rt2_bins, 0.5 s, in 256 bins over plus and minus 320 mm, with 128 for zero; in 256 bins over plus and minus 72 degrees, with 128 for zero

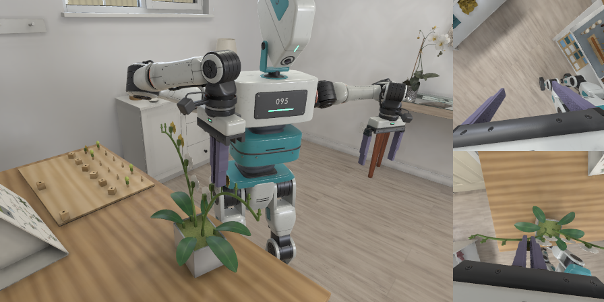R 477 -330 356, -1 -1 -100, -97 -23 2, 9. L 280 359 217, 0 0 -100, 0 -100 0, 128. Base. Camera 1042 -501 713, -86 29 -43, 31 95 2

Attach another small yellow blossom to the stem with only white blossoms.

0 128 128 129 128 128 128 208 128 128 128 128 128 128 0 128 128 128
